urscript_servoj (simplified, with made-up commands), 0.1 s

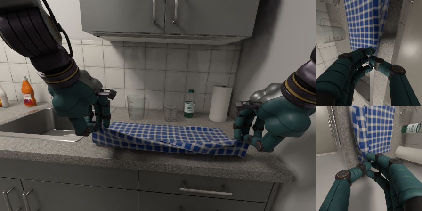R joints 66 35 27 104 15 5 -70, 675 -652 1025, 60 1 -80, 80 0 60, 0, tips 0 -7 229, 37 1 230, 0 19 236, -37 0 230. L joints -39 50 -13 123 -123 28 147, 677 -74 1035, 59 -1 -81, -81 0 -59, 0, tips 0 14 230, 37 5 230, 0 -12 237, -37 2 230. Torso joints 237. Camera 183 -341 1271, 95 6 -29, 7 -100 4
right: servoj([1.1561, 0.6108, 0.4625, 1.8231, 0.2561, 0.0955, -1.2268])
right: rq_move(255)
right: set_thumb([0.000, -0.007, 0.229])
right: set_index([0.037, 0.001, 0.230])
right: set_middle([0.000, 0.019, 0.236])
right: set_ring([-0.037, 0.000, 0.230])
left: servoj([-0.6788, 0.8702, -0.2245, 2.1475, -2.1468, 0.4911, 2.5701])
left: rq_move(255)
left: set_thumb([0.000, 0.014, 0.230])
left: set_index([0.037, 0.005, 0.230])
left: set_middle([0.000, -0.012, 0.237])
left: set_ring([-0.037, 0.002, 0.230])
set_torso([0.237])

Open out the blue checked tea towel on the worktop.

right: servoj([1.0275, 0.5945, 0.2831, 1.8248, 0.3143, 0.1397, -1.2419])
right: set_thumb([0.000, 0.006, 0.222])
right: set_middle([0.000, 0.000, 0.229])
left: servoj([-0.6749, 0.8982, -0.2211, 2.1544, -2.1082, 0.4436, 2.5525])
left: set_thumb([0.000, -0.002, 0.222])
left: set_index([0.037, 0.006, 0.230])
left: set_middle([0.000, 0.006, 0.230])
left: set_ring([-0.037, 0.001, 0.230])
